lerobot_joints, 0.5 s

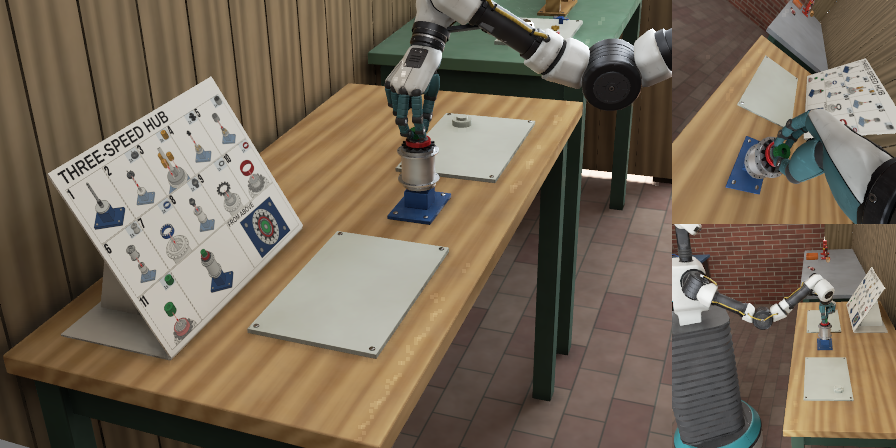R joints 57 17 71 45 -103 -48, 622 -280 151, 0 0 -100, 57 82 0, 14, tips 14 32 123, 25 59 124, 5 65 124, -10 40 61, -21 39 55. Torso joints 307. Base. Camera 751 1228 735, 2 -89 -45, -100 1 -6
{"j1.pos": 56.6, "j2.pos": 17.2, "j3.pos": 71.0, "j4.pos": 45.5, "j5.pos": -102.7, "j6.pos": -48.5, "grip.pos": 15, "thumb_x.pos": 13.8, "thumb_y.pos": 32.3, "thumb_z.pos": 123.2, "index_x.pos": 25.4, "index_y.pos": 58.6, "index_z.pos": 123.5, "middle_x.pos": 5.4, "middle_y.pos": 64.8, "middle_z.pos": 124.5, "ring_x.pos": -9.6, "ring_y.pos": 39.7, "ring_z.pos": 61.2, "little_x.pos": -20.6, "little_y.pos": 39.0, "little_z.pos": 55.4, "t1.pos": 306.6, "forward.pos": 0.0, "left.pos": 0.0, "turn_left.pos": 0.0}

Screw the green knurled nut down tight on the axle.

{"j1.pos": 45.7, "j2.pos": 6.5, "j3.pos": 88.7, "j4.pos": 4.3, "j5.pos": -93.6, "j6.pos": 2.8, "grip.pos": 2, "thumb_x.pos": 17.4, "thumb_y.pos": 43.6, "thumb_z.pos": 120.0, "index_x.pos": 22.4, "index_y.pos": 58.0, "index_z.pos": 123.6, "middle_x.pos": 6.2, "middle_y.pos": 57.8, "middle_z.pos": 122.5, "ring_x.pos": -9.5, "ring_y.pos": 40.1, "ring_z.pos": 56.9, "little_x.pos": -21.0, "little_y.pos": 40.2, "little_z.pos": 51.5, "t1.pos": 306.6, "forward.pos": 0.0, "left.pos": 0.0, "turn_left.pos": 0.0}
